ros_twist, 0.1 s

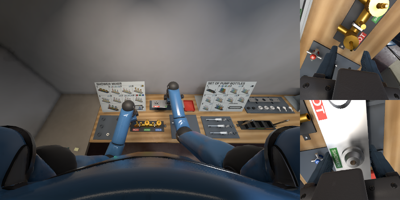R 548 -156 138, -1 1 -100, 100 0 -1, 76. L 395 130 140, 0 0 -100, -92 -39 0, 52. Base. Head 0 57. Camera 101 0 890, 54 0 -84, 0 -100 0

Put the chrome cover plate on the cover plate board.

right_twist: {linear: {x: 0.115, y: -0.002, z: -0.003}, angular: {x: 0.00, y: 0.00, z: 0.00}}
right_gripper: {position: 0.060}
left_twist: {linear: {x: 0.000, y: -0.007, z: -0.111}, angular: {x: -0.03, y: 0.01, z: -0.70}}
left_gripper: {position: 0.052}
cmd_vel: {linear: {x: 0.000, y: 0.000}, angular: {z: 0.00}}
head: {pan: 0.00, tilt: 0.00}
